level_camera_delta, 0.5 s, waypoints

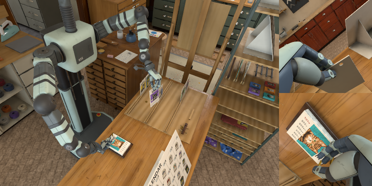R -138 959 556, 57 11 82, -3 99 -11, 14, tips 13 26 105, 20 53 105, 5 53 105, -8 34 55. L 123 747 793, -1 93 -37, -78 23 59, 0, tips 12 -33 104, 20 -42 105, 4 -43 105, -8 -36 48. Base. Camera 1048, 3 71 71, 100 -4 0

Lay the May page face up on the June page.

R558443575526532512501t500500500i500500500m500500500r500500500 L501511504480527487501t502486494i497509496m500506496r500501501 B500500500
